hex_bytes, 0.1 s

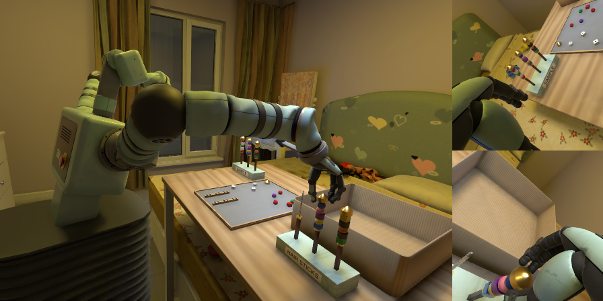R 246 236 543, -1 100 0, 98 2 21, 32, tips 12 17 105, 18 61 106, 3 61 106. L -238 132 1264, 0 100 0, -100 0 -4, 81, tips 13 10 103, 18 -89 104, 3 -90 105. Base. Camera 1209, 1 23 97, 100 -5 0

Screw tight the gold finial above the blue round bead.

8037FC7FA7FE7E758A9BA800800800800800800800800800800800800800800800000800800800800800800800800800800800800
